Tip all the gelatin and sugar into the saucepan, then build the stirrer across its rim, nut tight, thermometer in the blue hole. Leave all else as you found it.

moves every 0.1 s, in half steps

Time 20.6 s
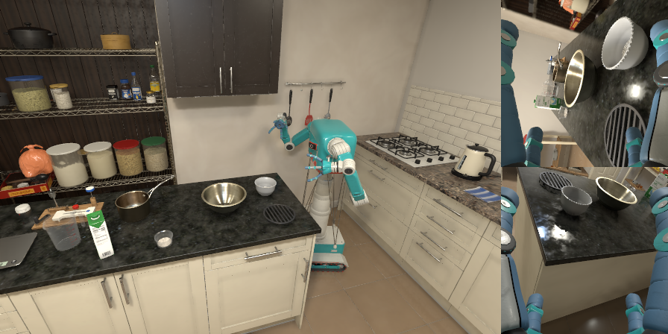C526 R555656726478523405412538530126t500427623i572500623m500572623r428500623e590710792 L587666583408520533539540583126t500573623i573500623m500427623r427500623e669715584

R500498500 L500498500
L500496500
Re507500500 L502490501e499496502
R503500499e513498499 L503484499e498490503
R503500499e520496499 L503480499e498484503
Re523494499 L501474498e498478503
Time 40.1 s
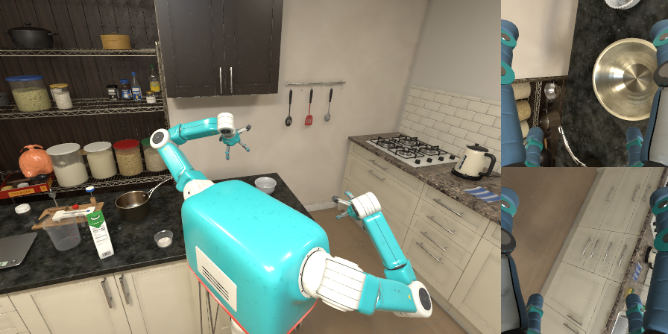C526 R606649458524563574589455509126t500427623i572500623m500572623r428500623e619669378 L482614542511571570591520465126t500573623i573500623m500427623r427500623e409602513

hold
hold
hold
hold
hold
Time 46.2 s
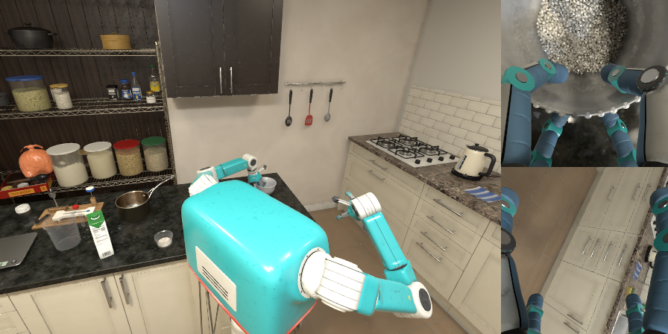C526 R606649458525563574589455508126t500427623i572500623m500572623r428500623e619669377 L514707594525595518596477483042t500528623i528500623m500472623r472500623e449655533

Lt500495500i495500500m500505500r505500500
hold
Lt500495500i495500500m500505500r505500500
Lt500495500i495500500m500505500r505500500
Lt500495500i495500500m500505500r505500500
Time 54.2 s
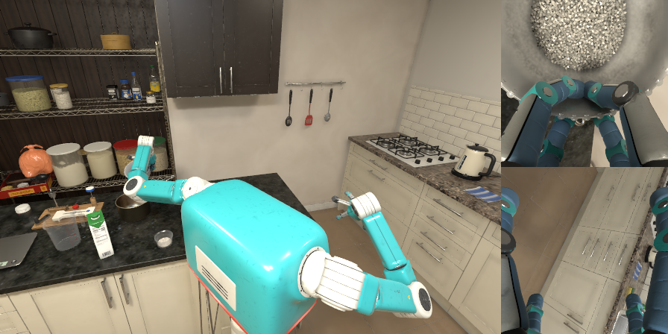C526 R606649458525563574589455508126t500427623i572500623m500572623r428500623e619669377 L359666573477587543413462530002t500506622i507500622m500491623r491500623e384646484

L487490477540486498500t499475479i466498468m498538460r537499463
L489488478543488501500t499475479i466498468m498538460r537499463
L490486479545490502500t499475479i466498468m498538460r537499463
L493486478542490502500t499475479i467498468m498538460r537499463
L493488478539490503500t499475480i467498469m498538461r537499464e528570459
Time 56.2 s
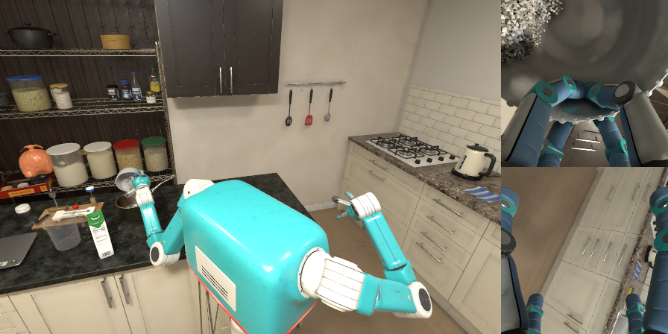C526 R606649458525563574589455508126t500427623i572500623m500572623r428500623e619669377 L356664551455483588419467452002t500506622i507500622m500491623r492500622e417696446

L505498475532500507500t499475479i467498469m498538459r536498464
L505498475530500506500t499475480i467498470m498538460r537498465
L505498475529498508500t499475480i467498470m498538460r537498465
L505496479526500508500t499475480i467498470m498538460r537498464e497496486
L504498483520500506500t499475480i467498470m498538460r537498464e499498494
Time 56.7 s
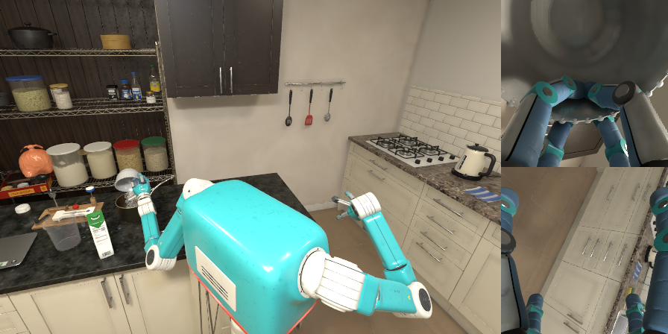C526 R606649458525563574589455508126t500427623i572500623m500572623r428500623e619669377 L357664544456457579421476443002t500506622i507500622m500491623r492500623e416694439

L504498491514500505500t499475480i467498470m498538460r537498464e498498496
L500496493508500503500t499475480i467498470m498538460r537498464e498498499
Lt499475480i467498470m498538459r537498464e498500499
Lt499475480i467498470m498538459r537498464
Lt499475480i467498470m498538459r537498464
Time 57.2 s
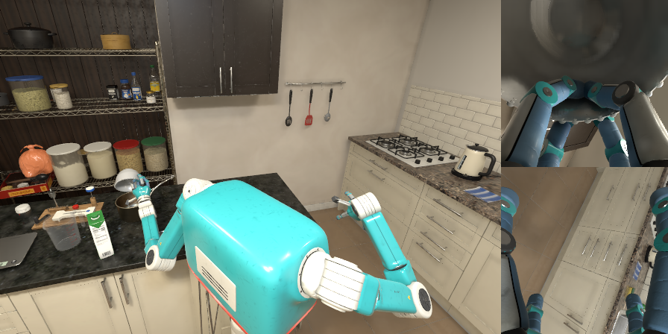C526 R606649458525563574589455508126t500427623i572500623m500572623r428500623e619669377 L358664542457452576422478442002t500506622i507500622m500491623r492500623e416694438

Lt499475480i467498470m498538459r537498464
Lt499475480i467498470m498538459r537498464
Lt499475480i467498470m498538459r537498464
Lt499475480i467498470m498538459r537498464
Lt499475480i467498470m498539459r537498464
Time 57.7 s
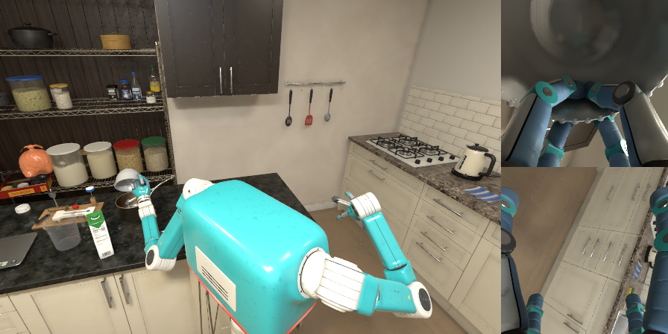C526 R606649458525563574589455508126t500427623i572500623m500572623r428500623e619669377 L358664542457452576422478442002t500506622i507500622m500491623r492500623e416694438

Lt499475480i467498470m498539459r537498464
L500496500t499475480i467498470m498539459r537498464
Lt499476480i467498470m498539459r537498464
L502496501t499476480i467498470m498539459r537498464
Lt499476480i467498470m498539459r537498464
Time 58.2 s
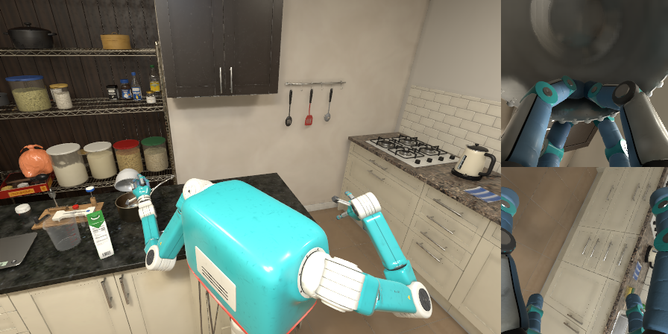C526 R606649458525563574589455508126t500427623i572500623m500572623r428500623e619669377 L358664542457452576422478442002t500506622i507500622m500491623r492500623e416694438

Lt499476480i467498470m498539458r537498464
Lt499476480i467498470m498539458r537498464
Lt499476480i467498470m498539458r537498464
L500496500500500500500t499476481i467498471m498539459r537498464
L499496502497500501500t499476481i467498471m498539459r537498464
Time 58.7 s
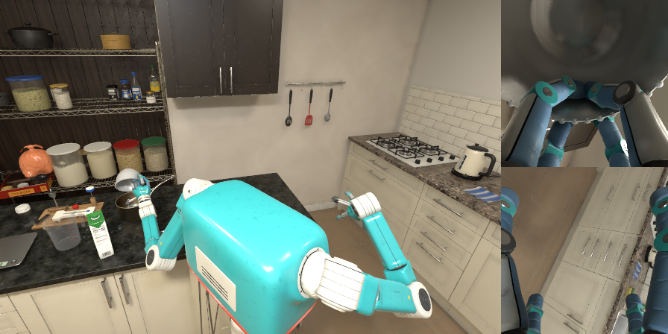C526 R606649458525563574589455508126t500427623i572500623m500572623r428500623e619669377 L358664542457452576421478442002t500506622i507500622m500491623r492500623e416695439

L498494506491500499500t499476481i467498470m498539458r537498464
L497492512482500498500t499476481i467498470m498539458r537498464
L495492521473502496500t499476481i467498470m498539458r537498464
L496492527467502495500t499476481i467498470m498539458r537498464
L494492530463502494500t499476481i467498470m498539458r537498464
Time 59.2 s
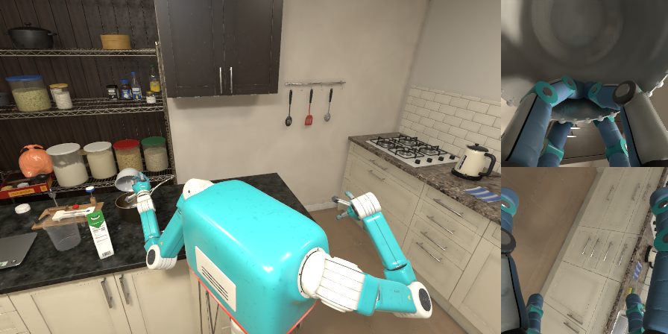C526 R606649458525562574589455508126t500427623i572500623m500572623r428500623e619669377 L357664547456470585420471448002t500506622i507500622m500491623r492500623e416695441

L493492532460502495500t499476481i467498471m498539458r537498464
L493490532458502493500t499476481i467498471m498539458r537498464
L494492530460502492500t499476481i467498471m498539458r537498464e467482541
L494492530460502492500t499476481i467498471m498539458r537498464
L494492530458504493500t499476481i467498471m498539458r537498464
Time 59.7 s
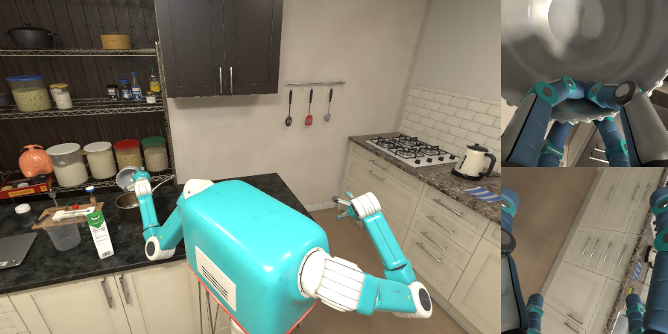C526 R606649458525562574589455508126t500427623i572500623m500572623r428500623e619669377 L355663556458508590415461464002t500506622i507500622m500491623r492500623e410692453

L496492531457506495500t499476481i467498471m498539458r537498464
L500492532455508496500t499476481i467498471m498539458r537498464
L504492529452510496500t499476481i467498471m498539458r537498464
L507492529451512498500t499476481i467498471m498539458r537498464
L509492530450512499500t499476481i467498471m498539458r537498464
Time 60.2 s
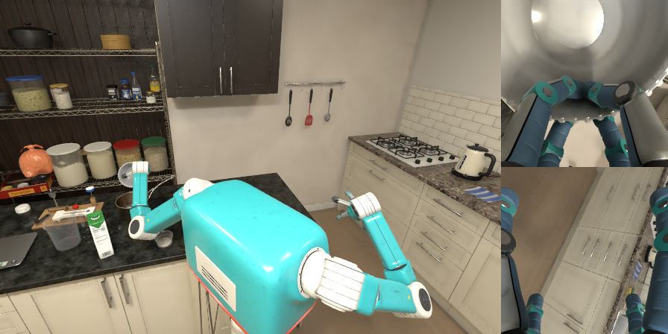C526 R606649458525562574589455508126t500427623i572500623m500572623r428500623e619669377 L355663564465545582411456487002t500506622i507500622m500491623r492500623e392674463

L509492530448514498500t499476481i467497471m498539458r537498464
L514490529451514498500t499476481i467497471m498539457r537498464
L520488528456518501500t499476481i467497471m498539457r537498464
L534490528464524507500t499476481i467497471m498539457r537498464
L551490528475532512500t499476481i467497471m498539457r537498464
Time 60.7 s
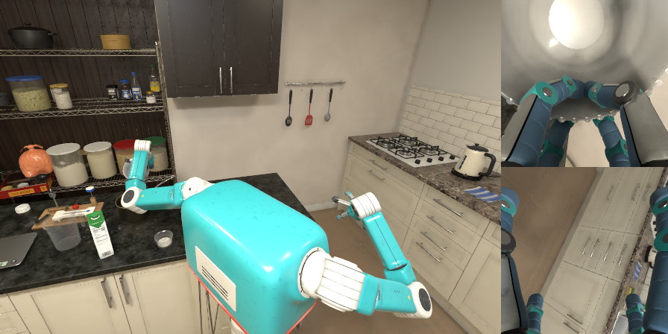C526 R606649458525562574589455508126t500427623i572500623m500572623r428500623e619669377 L361662572478580556412459525002t500506622i507500622m500491623r492500623e384652479

L568490527485538514500t499476481i467497471m498539457r537498464
L581490527494544515500t499476481i467497471m498539457r537498464
L590490525499548516500t499476481i467497471m498539457r537498464
L591488526498550518500t499476481i467497471m498539457r537498464
L590488525498550518500t499476481i468497471m498539457r537498464
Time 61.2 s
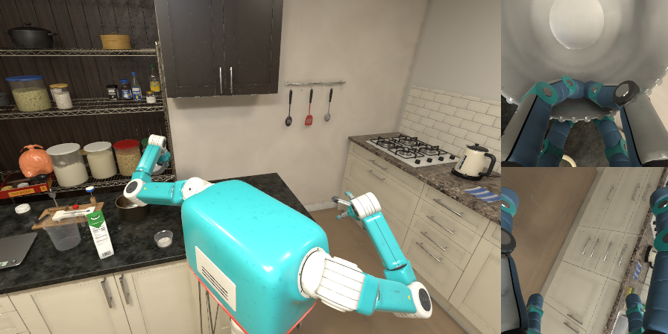C526 R606649458525563574589455508126t500427623i572500623m500572623r428500623e619669377 L383660580491582556437451561002t500506622i507500622m500491623r492500623e385647485

L591490526499550516500t499476481i468497471m498539457r537498464
L590490525499550516500t499476481i468497471m498539457r537498464
L590488525500550517500t499476482i468497471m498539457r537498464
L588488527500550517500t499476482i468497471m498539457r537498464
L588490527499550516500t499476481i468497471m498539457r537498464
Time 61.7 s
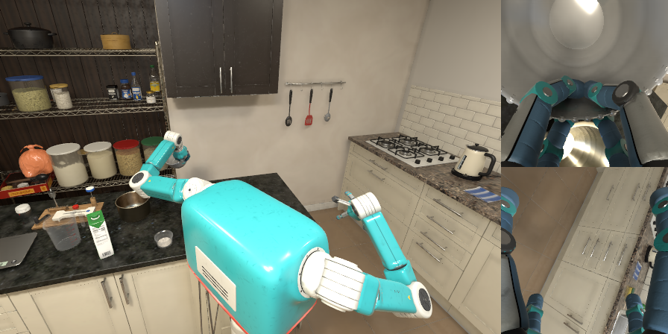C526 R606649458525563574589455508126t500427623i572500623m500572623r428500623e619669377 L409658589506583556481446582002t500507622i507500622m500491623r492500623e388642494

L590490525499550516500t499476481i468497471m498539457r537498464
L589492522500548517500t499476481i468497471m498539457r537498464
L589500519500546517500t499476481i468497471m498539457r537498464
L587512511500546514500t499476481i468497471m498539457r537498464
L586520505500544514500t499476481i468497471m498539457r537498464e528492534
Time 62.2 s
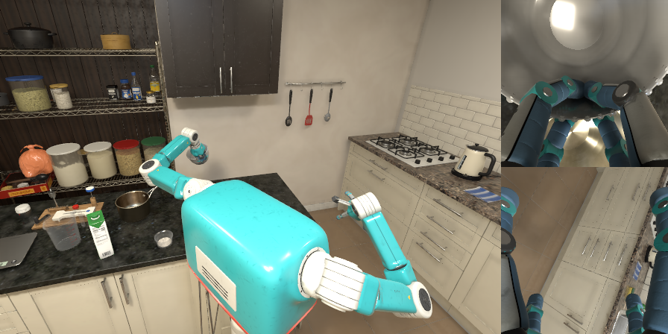C526 R606649458525563574589455508126t500427623i572500623m500572623r428500623e619669377 L431659595516585550523448582002t500507622i507500622m500491623r492500623e395634506

L585528500500542514500t499476481i468497471m498539456r537498464e526490530
L586532498499542512500t499476481i468497471m498539456r537498464
L584536494499540512500t499476481i468497471m498539456r537498464
L585534496501540513500t499476481i468497471m498539456r536498464
L585534496501540513500t499476481i468497471m498539456r537498464e538496536
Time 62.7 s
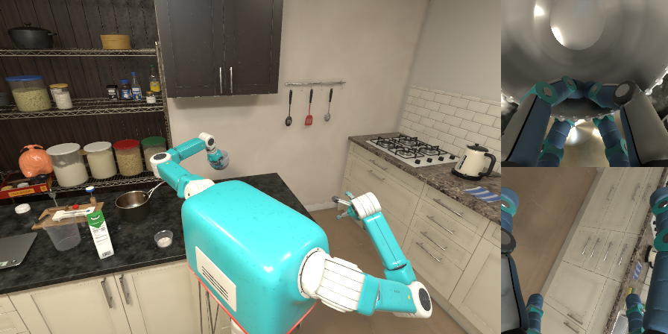C526 R606649458525563574589455508126t500427623i572500623m500572623r428500623e619669378 L458670595524589539563455563002t500507622i507500622m500491623r492500623e404629515

Re498500499 L584534497499540512500t499476481i468497471m498539456r536498465e546518539
L584536497499540512500t499476481i468497471m498539456r537498464
L586532498502542511500t499476481i468497471m498539456r537498464
L587532497502542511500t499476481i468497471m498539456r537498464
L587530497501540513500t499476481i468497471m498539456r537498464
